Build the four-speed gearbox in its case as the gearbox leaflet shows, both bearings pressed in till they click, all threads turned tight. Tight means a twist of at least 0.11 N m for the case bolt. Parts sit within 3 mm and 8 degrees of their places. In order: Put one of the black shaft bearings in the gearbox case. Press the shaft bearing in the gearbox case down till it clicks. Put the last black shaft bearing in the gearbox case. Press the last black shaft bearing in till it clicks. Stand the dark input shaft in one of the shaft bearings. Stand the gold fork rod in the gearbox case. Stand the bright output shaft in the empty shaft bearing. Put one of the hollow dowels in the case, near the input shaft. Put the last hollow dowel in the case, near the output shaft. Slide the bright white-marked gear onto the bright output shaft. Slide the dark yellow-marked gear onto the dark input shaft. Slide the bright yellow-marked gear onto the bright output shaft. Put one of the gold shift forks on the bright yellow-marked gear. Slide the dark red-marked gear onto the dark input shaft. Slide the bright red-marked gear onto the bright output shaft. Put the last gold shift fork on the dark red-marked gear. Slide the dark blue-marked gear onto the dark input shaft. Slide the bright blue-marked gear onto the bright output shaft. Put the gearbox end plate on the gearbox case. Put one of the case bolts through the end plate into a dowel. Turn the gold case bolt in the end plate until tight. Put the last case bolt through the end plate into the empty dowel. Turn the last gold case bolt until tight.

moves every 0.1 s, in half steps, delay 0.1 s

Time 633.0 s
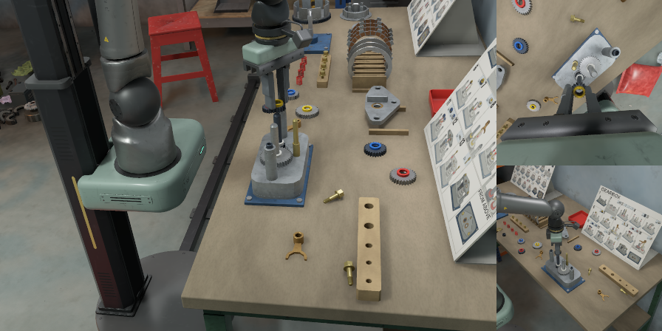C533 R503623490501600500424500436023e427542534

hold
hold
R500506500
R500514500
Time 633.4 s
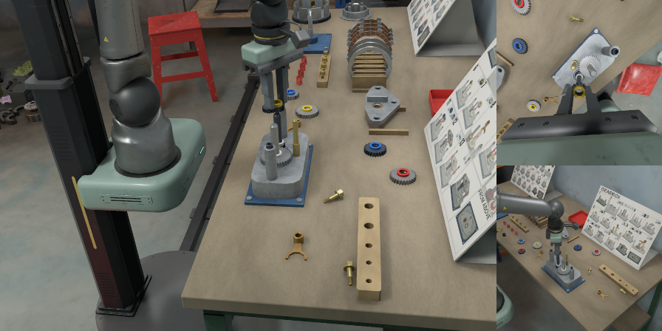C533 R503624490500600500423500436023e428542534

R500518500
R500520500
R500524500
R500526500
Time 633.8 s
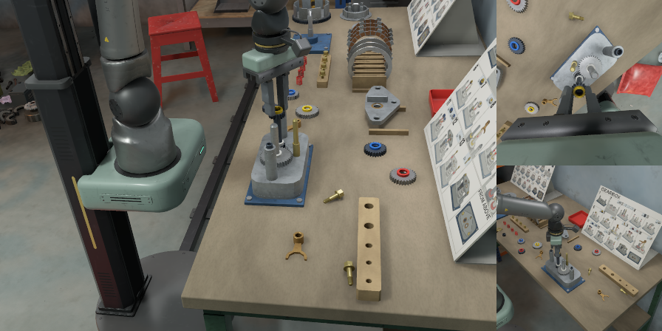C533 R503628490500600500423500436023e429542533

R500530500
R500534500
R500540500
R500540500
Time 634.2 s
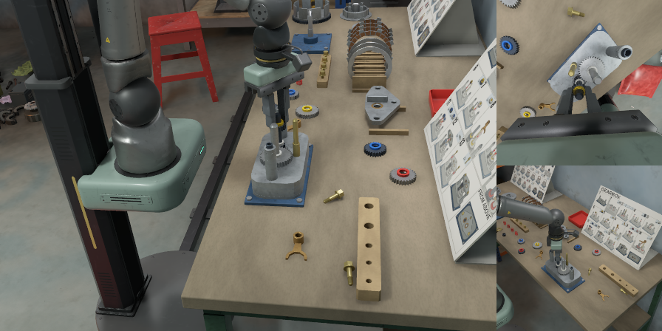C533 R503636490500600500423500436023e431542531

R500532500
R500522500
hold
hold
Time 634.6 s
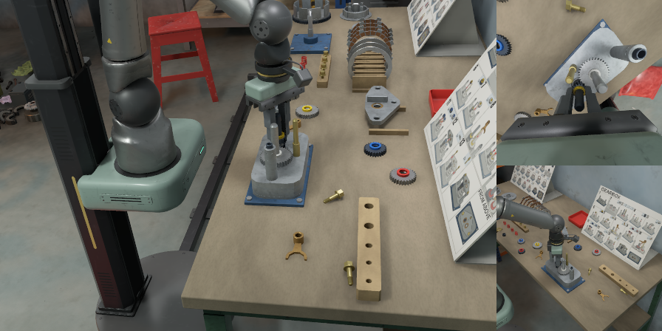C533 R503641490500600500423500436023e432542529

hold
R500500500500500500510
hold
hold
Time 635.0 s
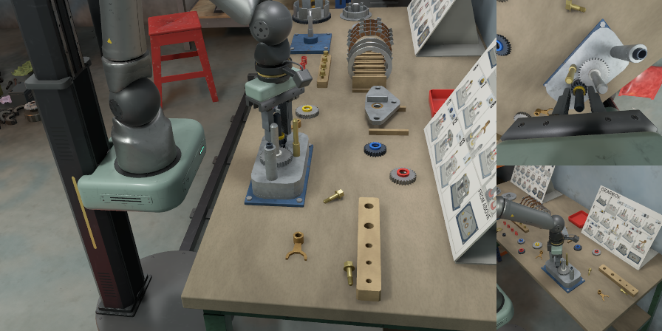C533 R503641490500600500423500436033e432542529

hold
R500490500
R500472500
R500452500
R501434503
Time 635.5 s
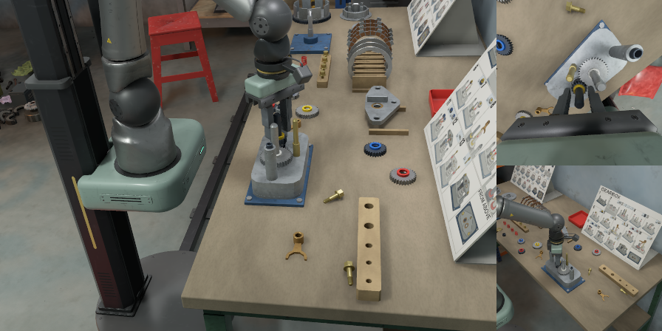C533 R503637490500600500423500436033e430542531

R500436507
R503456511499498502500
R510478527499496502500
R517494551500494500500
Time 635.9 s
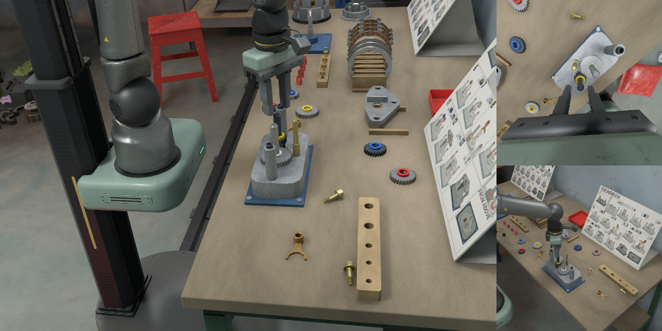C533 R504625492500600499424500435033e427542534

R522502573500494500505
R528510588500492500500
R529522593502492501500
R529536590502492501500
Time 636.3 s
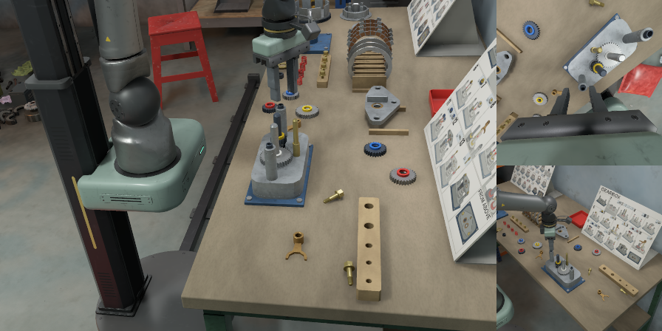C533 R509627509500600499427499431038e427542536

R528544588501492498500
R526550587501492498500
R527552585500494500500
R528554583500494500500
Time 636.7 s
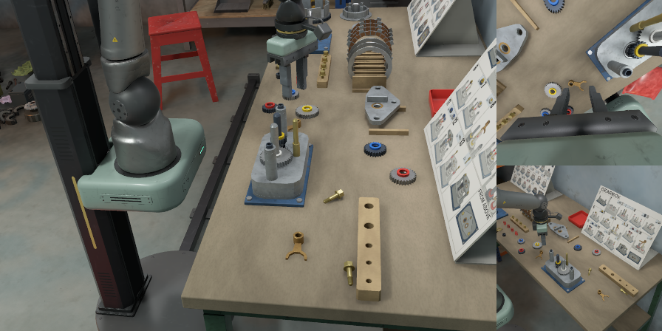C533 R515637528500600500432500427038e434542534

R523548576501492498500
R518540564501494498500
R514530547500496500500e536508486
R510518531
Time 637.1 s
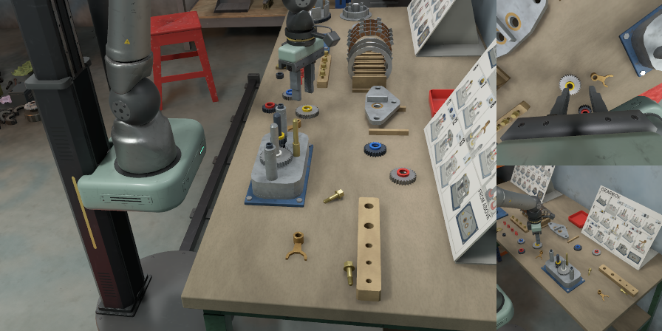C533 R520647544500600499435499424038e443544531

R505510515
hold
hold
hold
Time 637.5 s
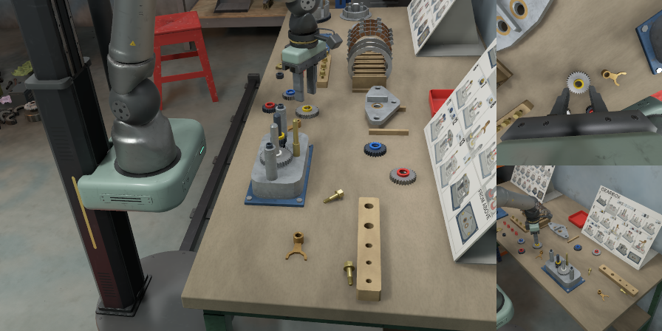C533 R521649547500600499435499424038e445544531

hold
R503524499
R505548499503498499500
R504542500
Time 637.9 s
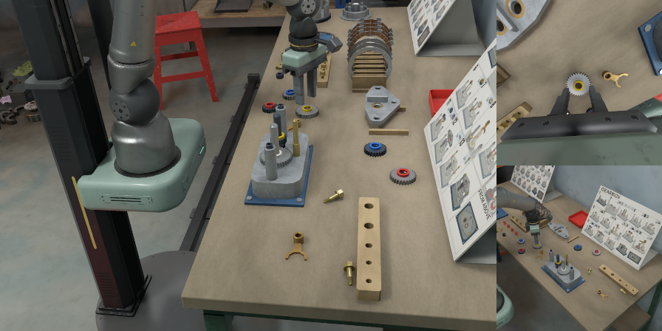C533 R522654547500600500436500423038e449545529

R500522500500500500500
R500510500
R500504500
hold
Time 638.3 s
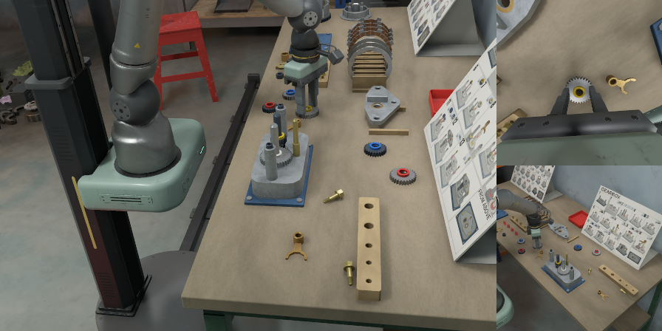C533 R522657547500600500436500423038e451546528

hold
R500500500500500500462
hold
hold
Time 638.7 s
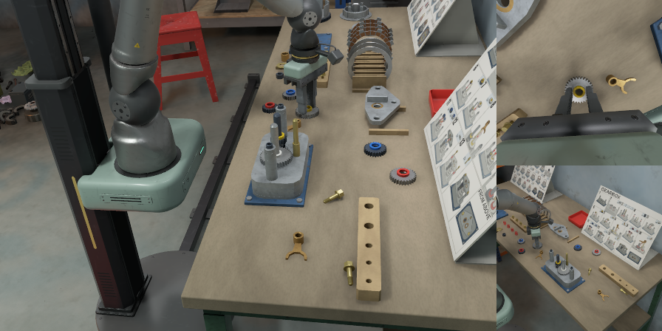C533 R522657547500600500436500423023e451546529

hold
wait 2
R499484497
R500466493
R495456481500502500500
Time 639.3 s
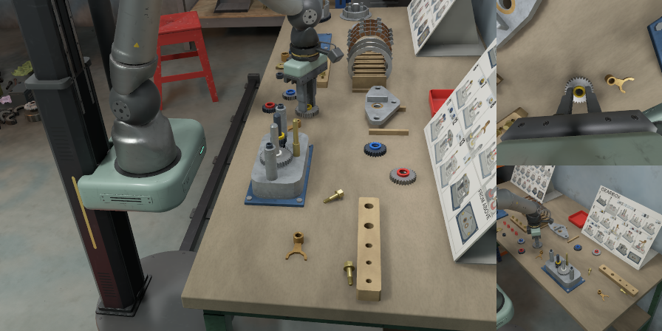C533 R522654546500600500436500423023e448545529

R490452466
R483446449500504500500
R481444433500506500500
R479444425500506500500
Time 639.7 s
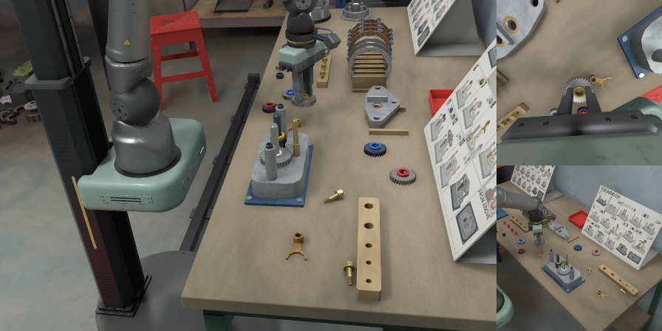C533 R518642535500600501433500425023e438543532

R479444425500506500500
R477444424498506499500
R477444424497506501500
R477448424499506502500
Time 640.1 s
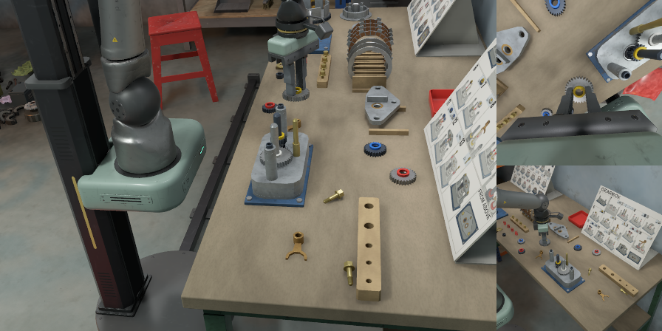C533 R513630519501600500430500428023e429542536

R477456420500506500500
R476470414500506500500
R473484411499506502500
R472492408499506502500
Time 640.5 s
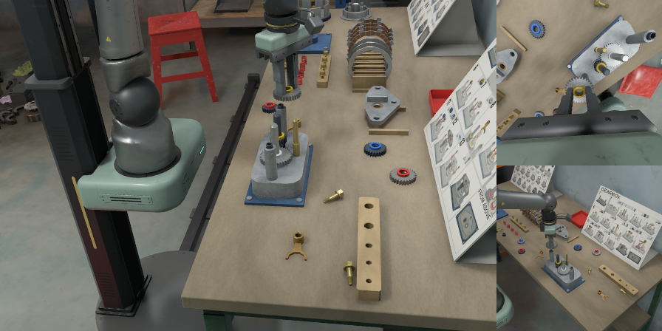C533 R508623500500600500427500432023e427542535

R473496411500506500500
R478500422500506500500
R482502439500506500500
R486502460
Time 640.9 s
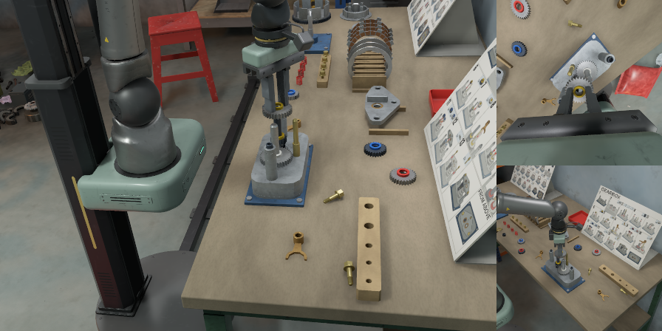C533 R502623483500600501424501435023e430542531

R493502475
R497500489
hold
hold
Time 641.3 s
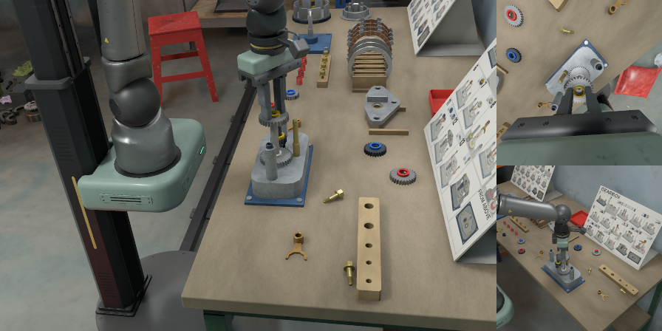C533 R501623479500600501424500435023e430542530

R500500500
hold
R500506500
R499512502
R500518500498502499500
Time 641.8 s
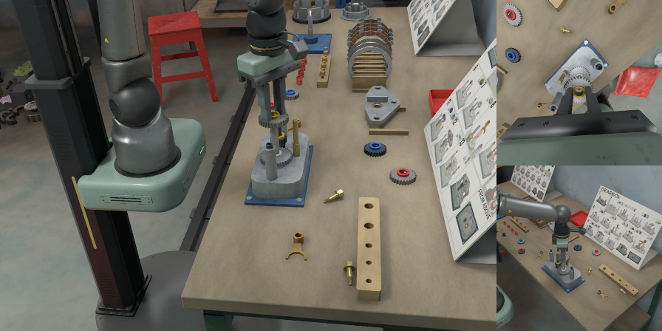C533 R501625479500600501424500435023e430542530

R500520500
R500522500
R500524500
R500530500
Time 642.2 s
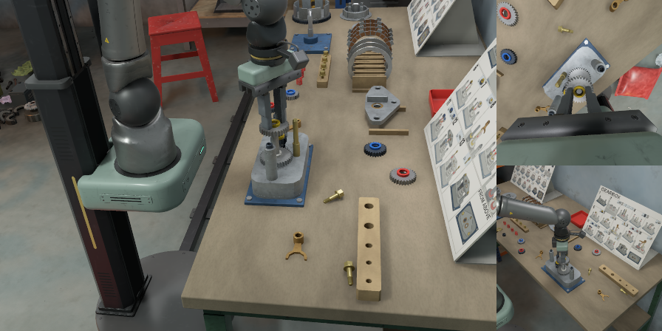C533 R501630479501600500423500436023e431542529

R500536500
R500538500
R500538500
R500530500
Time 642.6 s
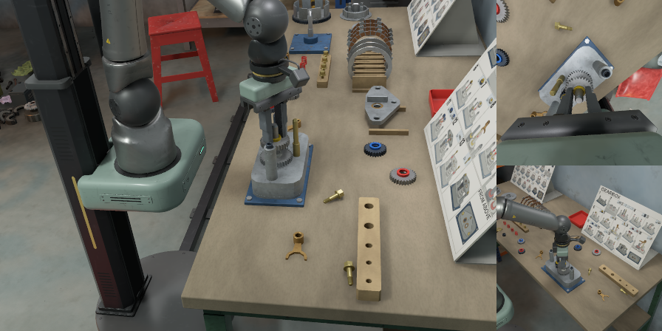C533 R501638479501600500423500436023e433543527

R500522500
R500510500
hold
hold
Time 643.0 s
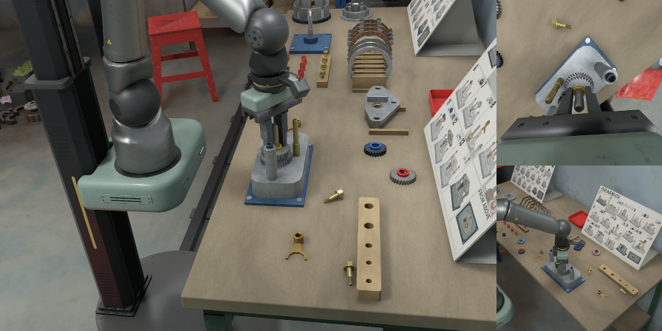C533 R501641479501600500423500436023e434543526

R500500500500500500510
R500500500500500500509
hold
hold
R500490500
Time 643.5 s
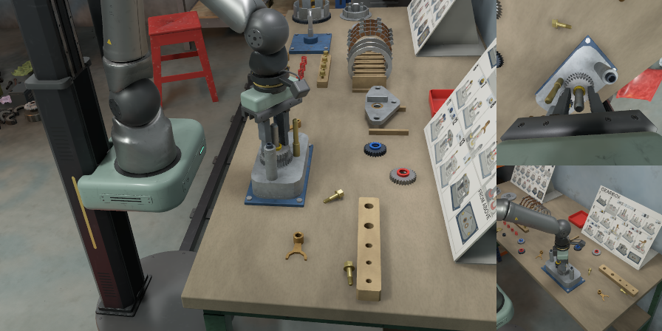C533 R501641479501600500423500436032e434543526

R500472500
R500450500500498500500
R501434498
R502438492500496500500
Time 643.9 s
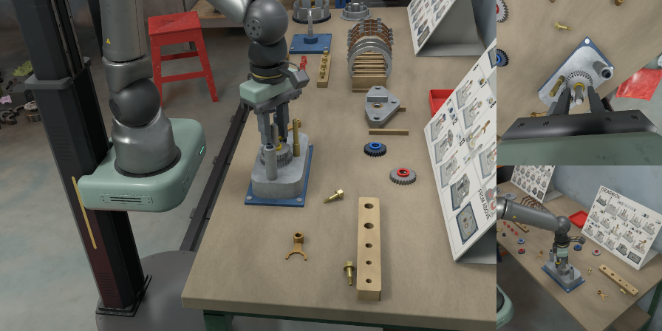C533 R501633479501600500424500435032e432542529

R502460485500494500500
R505482468501488503500
R509498445501478503500
R511514425500470500500
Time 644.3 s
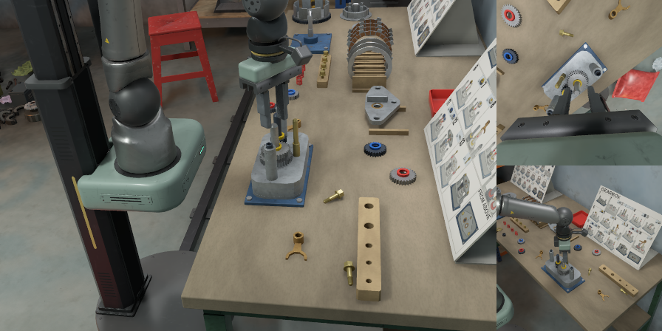C533 R502625474500600500429500430032e434543525

R511528416500466500500
R513540413500464500500e536518430
R514552411498464499500
R513558410498464499500
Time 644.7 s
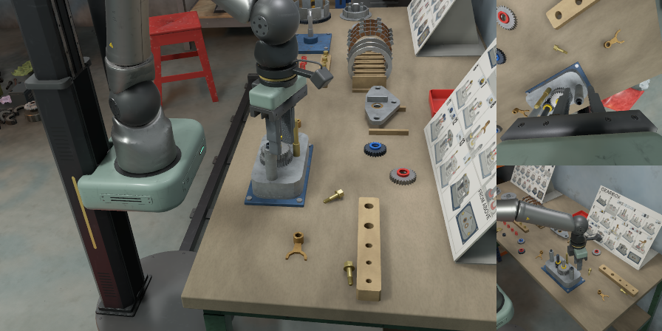C533 R505632455500600500450500414032e442547511

R514560411500464500500
R512554419500468500500
R510544434498472499500
R507532451498480499500
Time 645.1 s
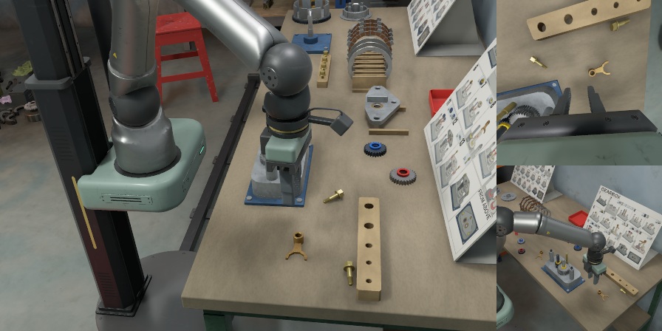C533 R508645437499600501474500404032e449554495

R505520468498488499500
R503510483498492499500
hold
R500502500500500500500
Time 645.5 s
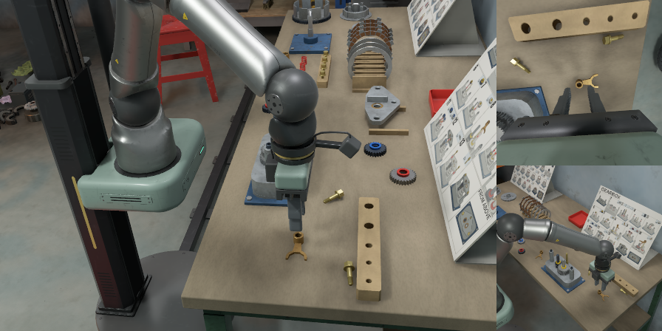C533 R509649431500600500483500401032e450557492

hold
R500500500
R500512500
R501536503
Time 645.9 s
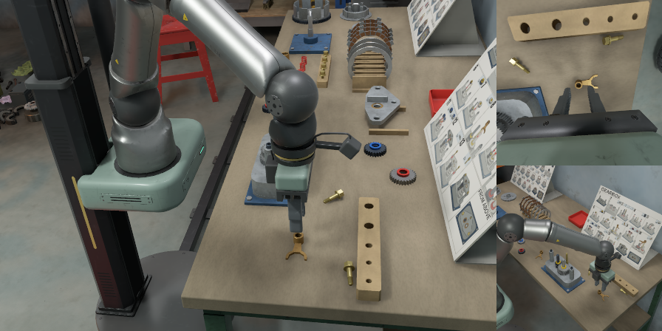C533 R509649431500600500483500402032e451557491

R501548503
R502540501
R500524500
R500510500
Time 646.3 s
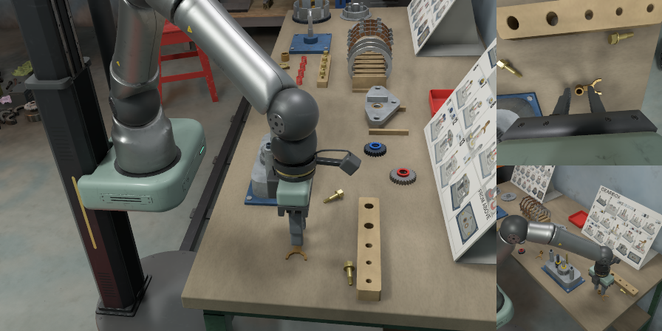C533 R509658431500600500483500402032e452559489

hold
R500500500500500500468
hold
hold
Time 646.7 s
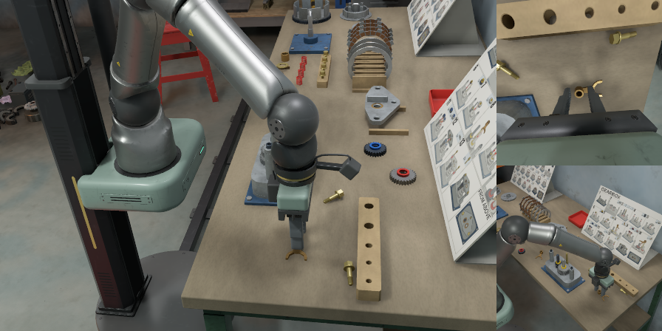C533 R509658431500600500483500402017e452559489

hold
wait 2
R501482503500502500500
R501464510500506500500
R500454523500514500500
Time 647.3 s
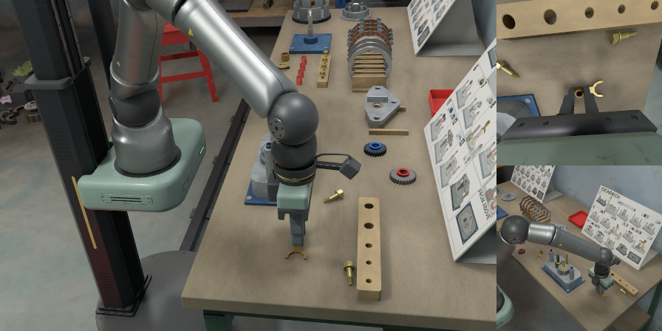C533 R509656431500600500481500402017e452558491

R501448538500522500500
R504442558500532500500
R505438572500542500500
R503436578500546500500
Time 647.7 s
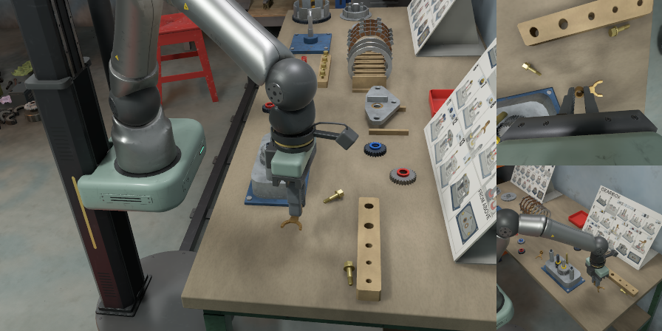C533 R509644442500600500462500408017e448551503

R503436578502548501500
R505438579502548501500
R506442582502548501500
R504454588500550500500
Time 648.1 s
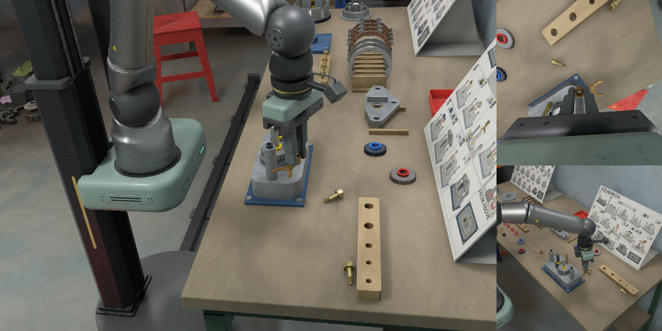C533 R510630459500600500431500428017e442545516

R505468591500554500500
R504484581502548501500
R502494564503538499500
R502500545501528498500
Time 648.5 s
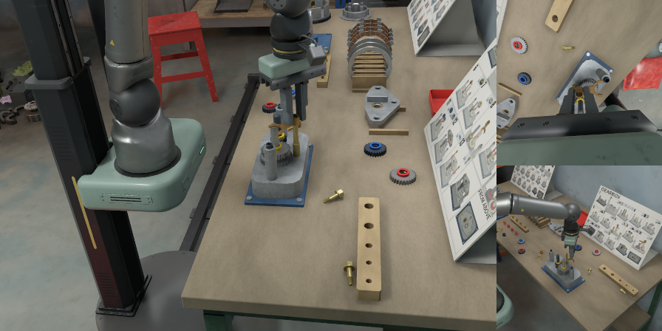C533 R511624478500600500409500458017e437543525

R502502529500518500500
R502502513
hold
hold
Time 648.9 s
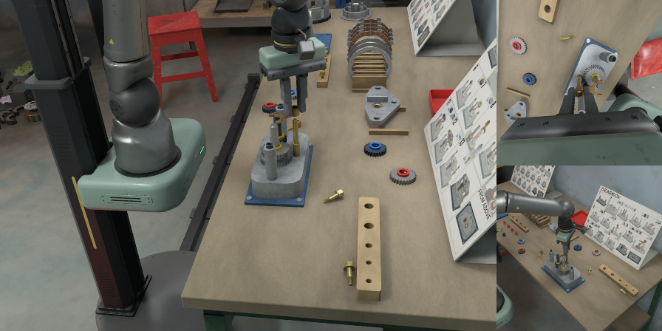C533 R512624483500600500405500469017e436543527

hold
R500506500
R501514498500502500500
R501518498
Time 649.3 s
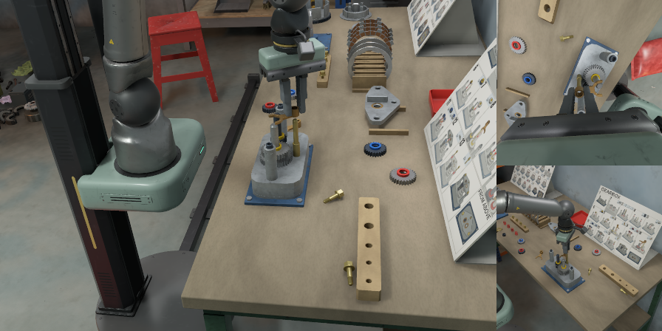C533 R512626483500600500405500469017e436543526

R500520500
R500522500
R500524500
R500526500
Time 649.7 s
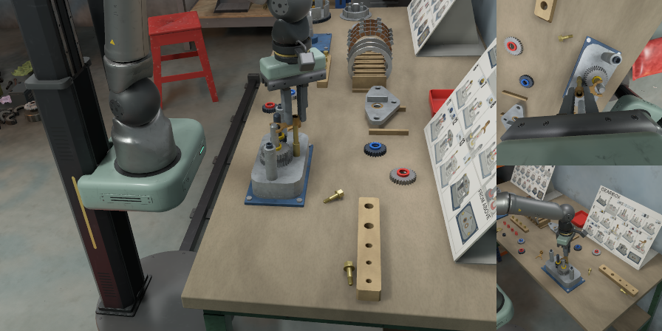C533 R512631483500600500405500469017e437543525

R500528500
R500532500
R500532500
R500528500
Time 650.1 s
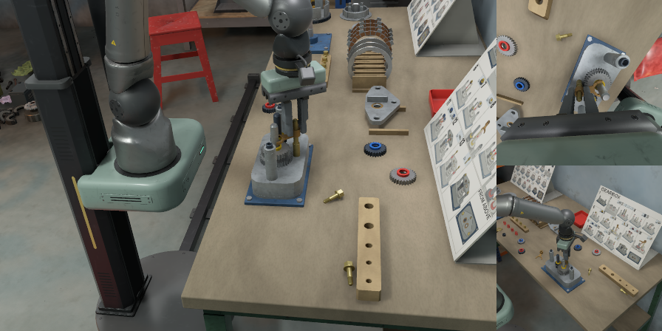C533 R512637483500600500405500469017e439544524

R500520500
hold
R500502500
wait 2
R500502500500500500510
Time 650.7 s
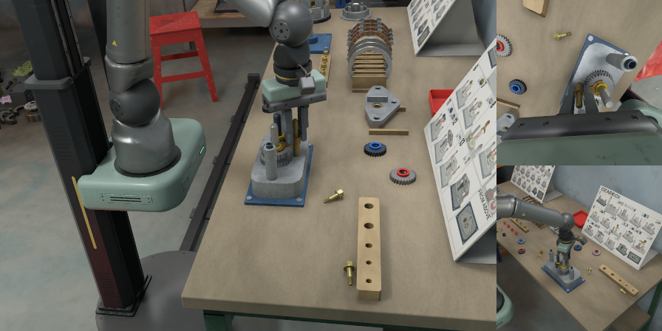C533 R512640483500600500405500469017e440544523

R500502500500500500509
hold
hold
R499490502
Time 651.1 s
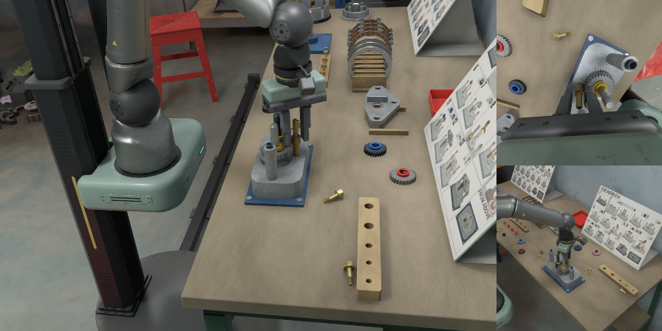C533 R512640483500600500405500469026e440544523

R500472500
R501454503
R500440504
R498444508500498500500
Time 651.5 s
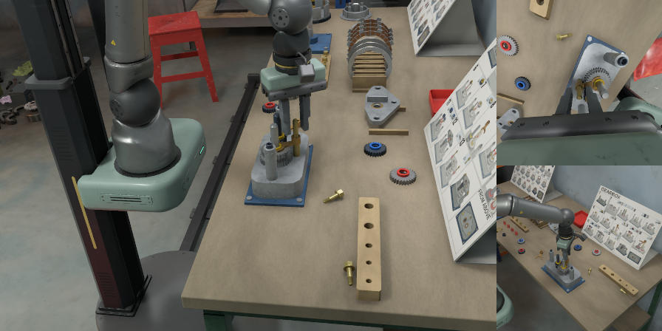C533 R512631483500600500405500469026e437543526

R496464514500494500500
R495482536500490500500
R490490566500482500500
R485498586500476500512
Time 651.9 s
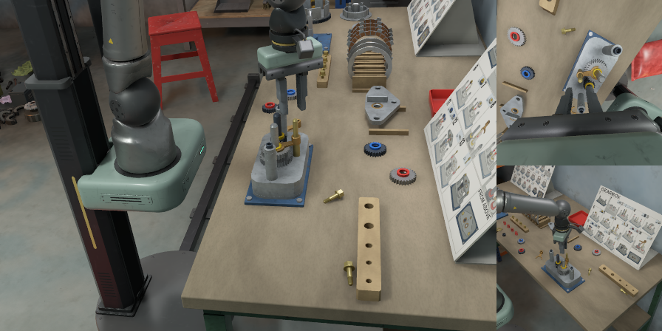C533 R510625492501600500408500461026e432542531

R483506594500474500500
R483514597502474501500
R484524595502474501500
R484534592500474500500
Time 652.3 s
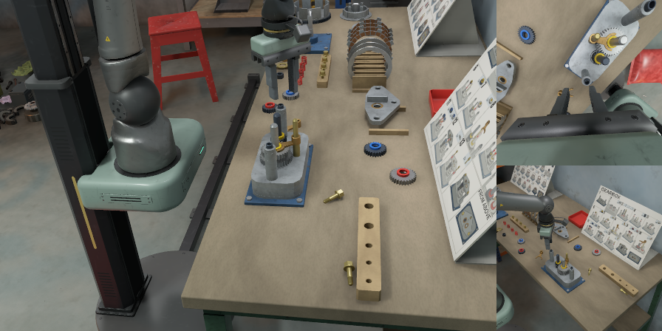C533 R507628513500600500417500444038e424541537

R485540590500474500500
R484542588502476501500
R484544588502476501500
R485544590500476500500
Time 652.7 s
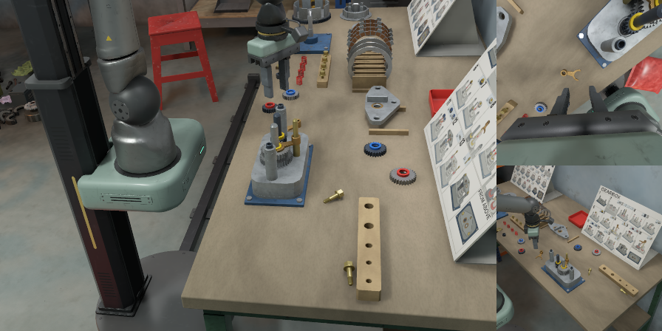C533 R503638533500600500430500429038e421541540

R485544590500476500500
R485538582500476500500
R488532565500480500500
R493524549503486499500
